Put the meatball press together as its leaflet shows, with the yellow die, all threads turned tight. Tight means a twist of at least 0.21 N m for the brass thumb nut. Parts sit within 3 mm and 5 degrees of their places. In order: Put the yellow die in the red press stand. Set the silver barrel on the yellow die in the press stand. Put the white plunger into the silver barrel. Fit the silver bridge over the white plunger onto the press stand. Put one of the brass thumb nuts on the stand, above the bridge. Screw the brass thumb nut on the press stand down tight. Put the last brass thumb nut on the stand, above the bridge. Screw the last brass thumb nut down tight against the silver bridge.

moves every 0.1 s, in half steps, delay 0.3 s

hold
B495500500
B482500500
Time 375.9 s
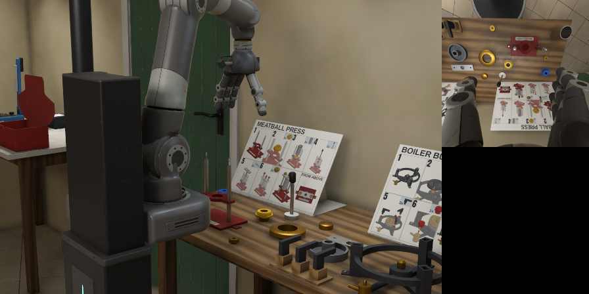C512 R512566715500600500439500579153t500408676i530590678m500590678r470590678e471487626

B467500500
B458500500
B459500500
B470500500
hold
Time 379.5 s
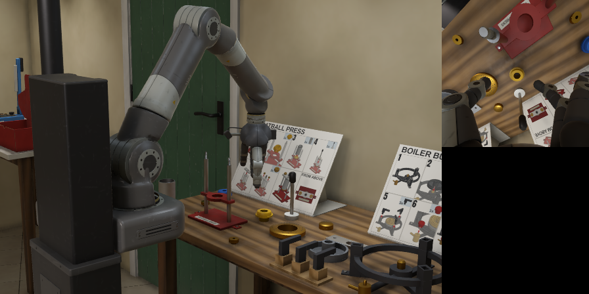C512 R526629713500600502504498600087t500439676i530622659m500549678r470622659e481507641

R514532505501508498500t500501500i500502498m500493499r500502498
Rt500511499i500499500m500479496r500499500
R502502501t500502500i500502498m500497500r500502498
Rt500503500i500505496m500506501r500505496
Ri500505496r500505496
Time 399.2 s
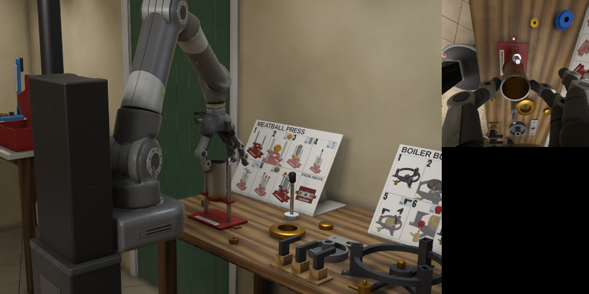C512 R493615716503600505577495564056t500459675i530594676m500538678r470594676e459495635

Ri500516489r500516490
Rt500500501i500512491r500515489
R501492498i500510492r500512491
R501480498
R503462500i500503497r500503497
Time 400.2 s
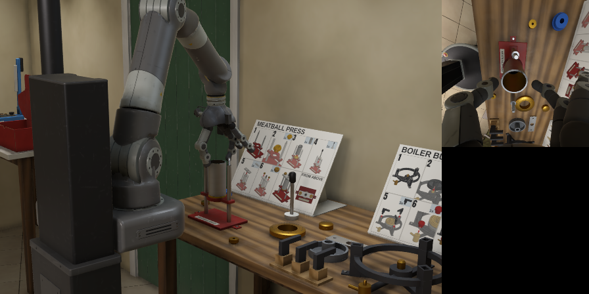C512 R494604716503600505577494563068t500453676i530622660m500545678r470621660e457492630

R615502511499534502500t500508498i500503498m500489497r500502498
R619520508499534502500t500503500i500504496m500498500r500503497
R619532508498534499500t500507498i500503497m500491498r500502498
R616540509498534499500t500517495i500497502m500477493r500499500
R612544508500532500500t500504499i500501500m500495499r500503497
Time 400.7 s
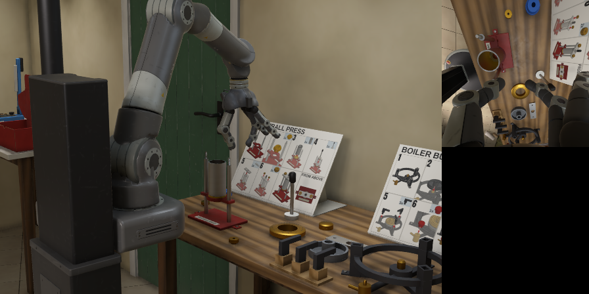C512 R518597718503600503590496543035t500469676i530622660m500527677r470621660e467498638

R606542506501530498500t500497502i500502499m500507503r500505496
R587534505501526498500t500492503r500509492
R561526507501518498500t500494502r500505496
R537516504501510498500r500502498
R514506500
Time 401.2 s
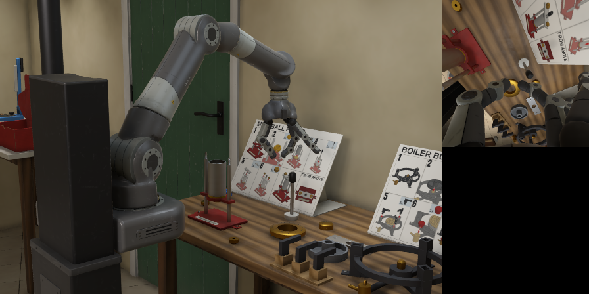C512 R548607720503600501599497514024t500474675i530625657m500522677r470621660e483514650

Ri500502498
Rr500503497
Rr500503497
R500502500
R500508500i500503497
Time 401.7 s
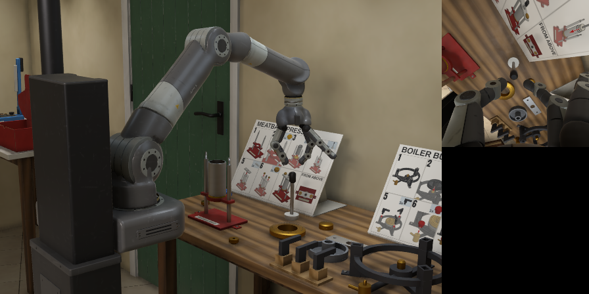C512 R555610720503600501600497507033t500471676i530623659m500527678r470622659e486517652

R498518499
R498532499498502499500r500504496
R500542497
R501548498
R501542498
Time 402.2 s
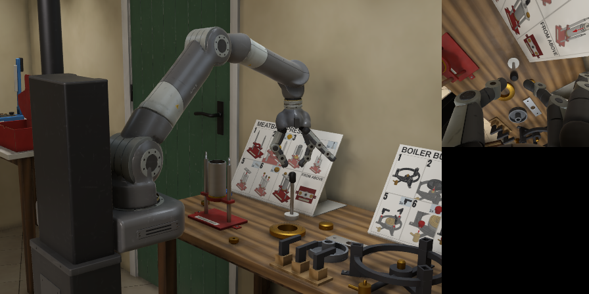C512 R555614720504600500600496507033t500471676i530623659m500527678r470622659e486518652

R500530500
R500516500
R500508500
hold
hold
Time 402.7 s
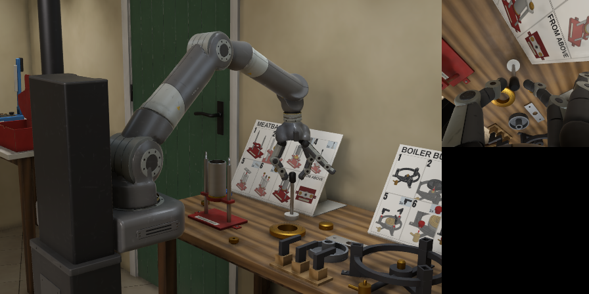C512 R555624720504600500600496506033t500471676i530622659m500527678r470622659e487521654

hold
Rt500505500i500502498m500494500r500503498
hold
Rt500505500m500494500
Rt500505500m500494500
Rt500505500m500494500
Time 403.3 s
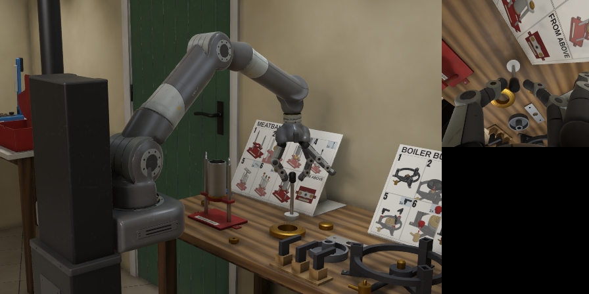C512 R555624720504600500600496506027t500473676i530622660m500523678r470623658e487521654

Rt500505500m500494500
Rt500505498m500491496r500499501
Rt500516493i500499500m500474487r500494505
Rt500527487i500496503m500460476r500493506
Rt500530485i500493505m500457474r500492506
R500496500i500494504m500457474r500492506
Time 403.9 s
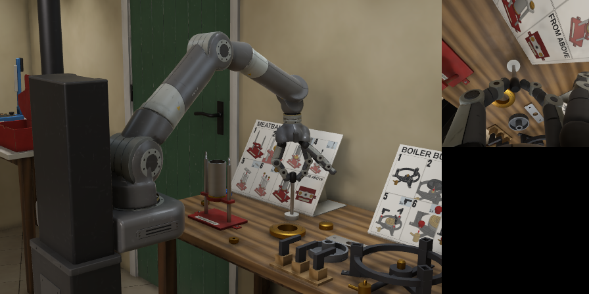C512 R555624720504600500600496506018t500477676i530621660m500518679r470624657e487521654

R500490500i500496503r500492506
R500480500r500492505
R498468499i500501499r500492505
R498454499r500492505
R500442500r500492505
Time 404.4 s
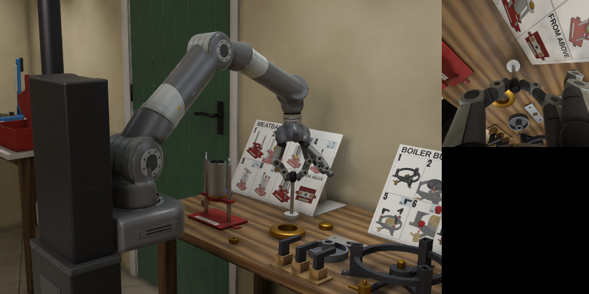C512 R555623720504600500600496506015t500479675i530607671m500517678r470612666e487520654

R500440500r500492505
R500448500r500492504
R500464500
R500484500
Ri500505497m500456474r500497501
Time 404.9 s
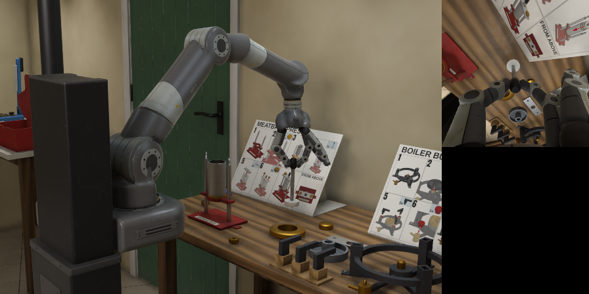C512 R555610720504600500600496506015t500479675i530603673m500517678r470601674e485516651

hold
hold
R491490499500496500500
R477480498500492500500
R458462497500488500500
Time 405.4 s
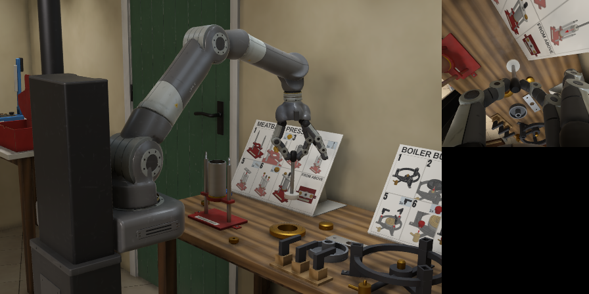C512 R555607720504600500600496506015t500479675i530607671m500517678r470595676e485516651

R442446496500484500500
R426434494500478500500
R414426493500476500500
R411422494500476500500
R413422495500474500500
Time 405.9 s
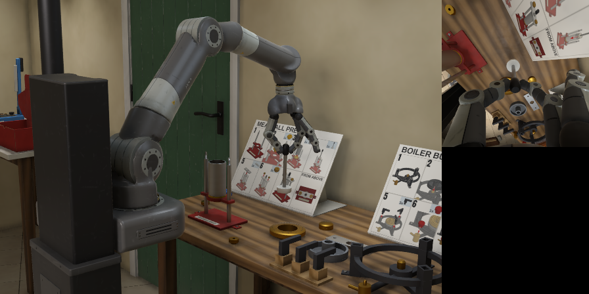C512 R544598719504600501598496517015t500479675i530608670m500517678r470594676e476506645

R414424493498474499500
R411424494497474500500
R409430494499474502500
R409438494500474500500
R411454494498474499500
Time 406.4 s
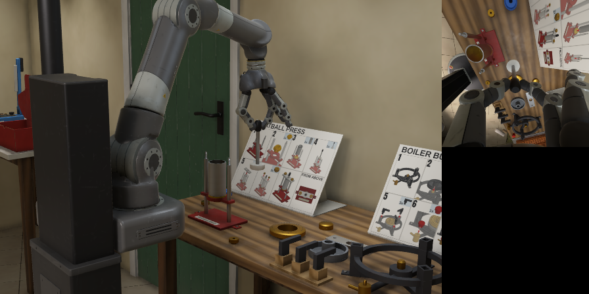C512 R521577718506600503591494540015t500479675i530608670m500517678r470594676e462495633

R417470495497476500500
R433488497499482502500
R453498496499486502500
R475500497
R493500500500498500500
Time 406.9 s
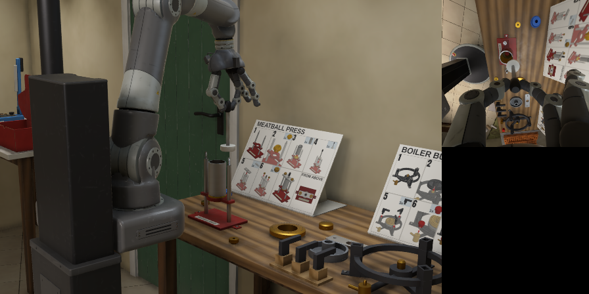C512 R497564717505600504579494561015t500479675i530608670m500517678r470594676e453489623

hold
hold
R500502500
R502508501
R500518503
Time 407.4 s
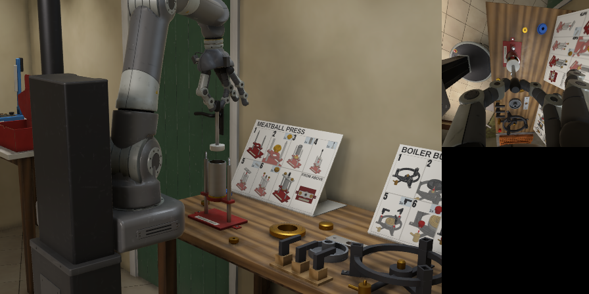C512 R492564716505600504576494565015t500479675i530608670m500517678r470594676e452489622

R500526503
R499530502500502500500
R500532500
R500532500
R501534498
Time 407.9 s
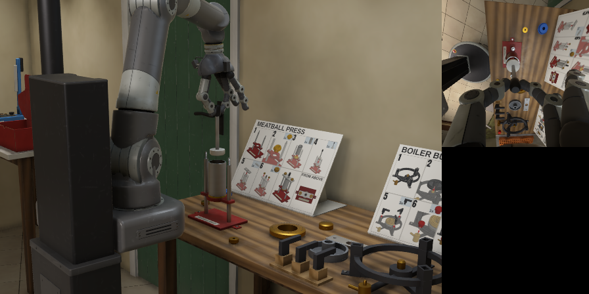C512 R492570717505600503577494564015t500479675i530608670m500517678r470594676e453489623

R501542498
R500552497
R500562500
R500568500
R500564497
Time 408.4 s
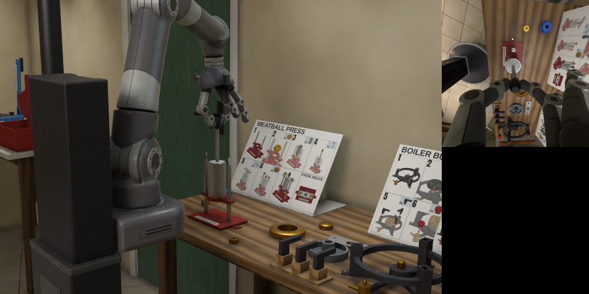C512 R492582717505600503577494564015t500479675i530608670m500517678r470594676e453490625

R500554497
R500536500
R501524498
R501510498
hold
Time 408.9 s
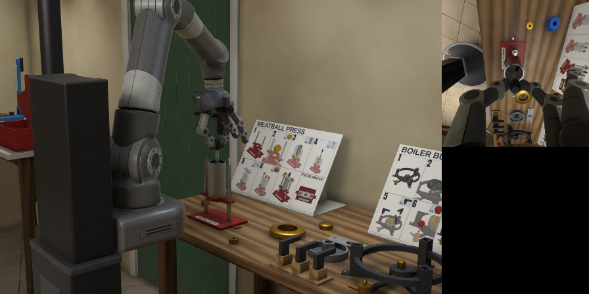C512 R492598716505600503577494564015t500479675i530608670m500517678r470594676e455492629

R500498500
hold
R500500500t500523490m500464481
Rt500512496i500497501m500478491
Rt500486508i500496502m500502502r500498501
Rt500452508i500492504m500539508r500497501
Rt500434501i500486506m500562504r500496502
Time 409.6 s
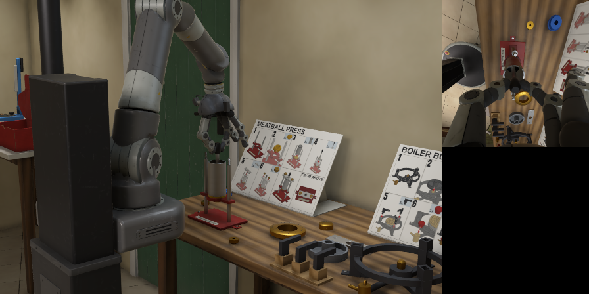C512 R492599716505600504577494564015t500479675i530607671m500517678r470594676e455492629

Rt500447497i500489505m500564498
Rt500465492i500491503
Rt500483494m500521493
Rt500490496m500509497
hold
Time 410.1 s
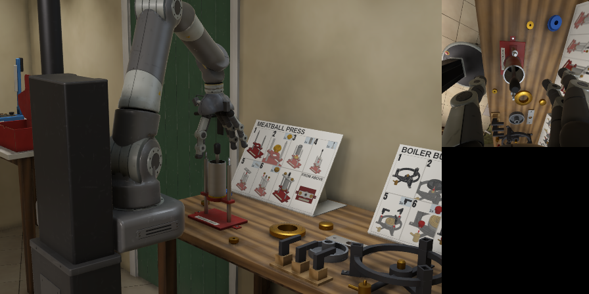C512 R492599716505600504577494564141t500418680i530593677m500581681r470591678e455492629

hold
R511496491t500504499i500493500m500494500r500494500
R528492481t500512500i500487500m500488500r500488500
R554486465499500502500t500512500i500488500r500489500
R576486451t500510500i500488500m500490500r500490500
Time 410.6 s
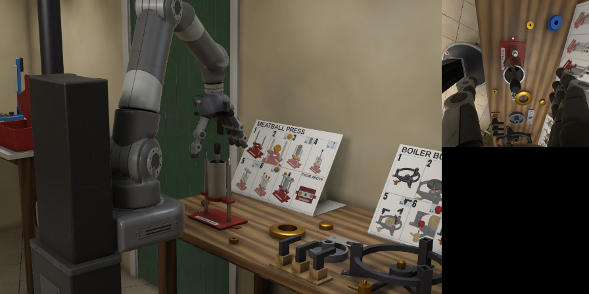C512 R493599716505600504577494564153t500409676i530589678m500589679r470589678e455492629

R590500442499500502500t500507500i500488500m500490500r500489500
R597518436499500502500t500506500i500488500m500489500r500489500
R598536437498500503500t500506500i500488500m500490500r500490500
R598548437t500507499i500488500m500490499r500490499
R598556437t500508499i500488500m500489499r500489499
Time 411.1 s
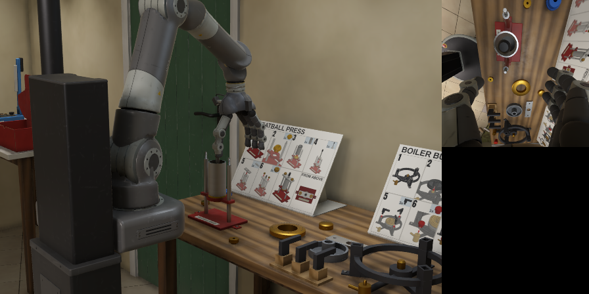C512 R514598702504600503577495564124t500424677i530568678m500571679r470570679e460491625

R596556438499498502500t500508499i500488500m500489500r500489500e544520517
R596554438t500509500i500488500m500487500r500487500
R596554438t500509500i500488500m500487500r500487500
R595556435497500500500t500510500i500488500m500488500r500488500
R597556436t500511500i500495500m500488500r500488500
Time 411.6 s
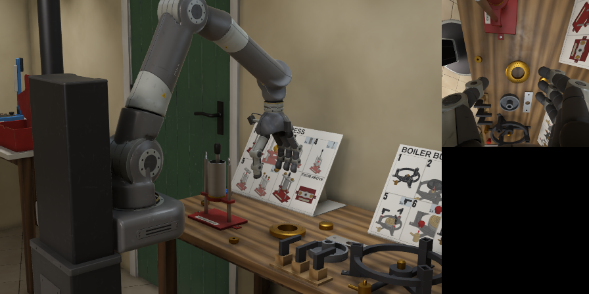C512 R541613685501600501576498565098t500434676i530551678m500555678r470555678e473496628

R596556438t500511500i500495500m500495500r500495500
R596554438500500500500t500510500i500496500m500495500r500495500
R596554438499500502500t500512500m500496500r500497500
R596556438t500512500
R594554439t500503500i500497500r500497500
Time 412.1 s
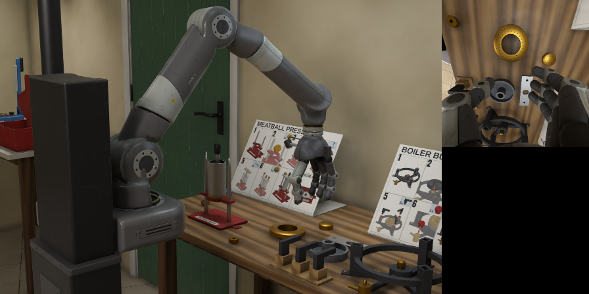C512 R567628668500600500576500565070t500448676i530540678m500541678r470541678e492507630

R590550442500500500500t500512498i500492499m500492499r500492499
R581546447t500503500i500499500m500499500r500499500
R567540457498500499500t500514498i500495499m500494499r500494499
R548528470t500499500i500504500m500503500r500503500
R531518480
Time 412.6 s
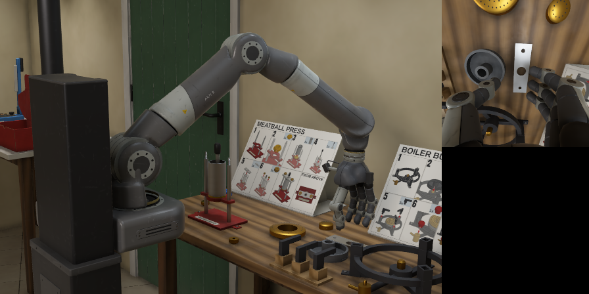C512 R592643651497600499576503565050t500461675i530533678m500534678r470534678e512524627

R515508489t500495501m500504501r500504501
hold
hold
hold
R502504501
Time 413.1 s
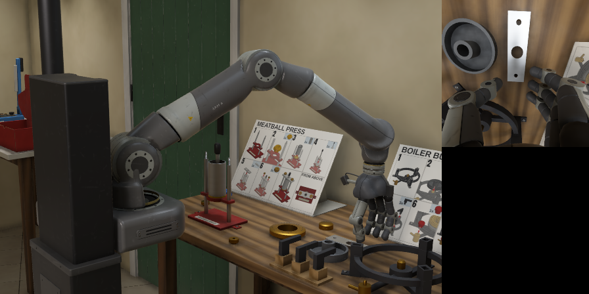C512 R600647646498600498576503565054t500461676i530537678m500537678r470537678e518530625

R500508503
R500516503
R500522503
R500526503
R500526503
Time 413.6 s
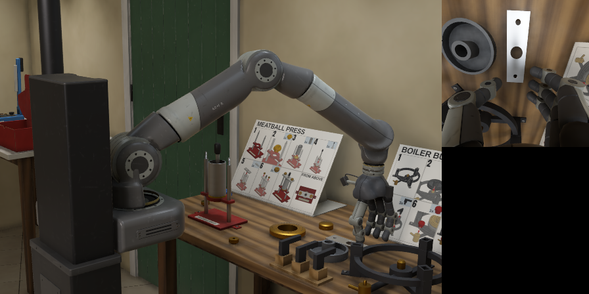C512 R600649647498600498576503565054t500460676i530537678m500538678r470538678e518532626

R499524502
R500520500
R500510500
R500502500
hold
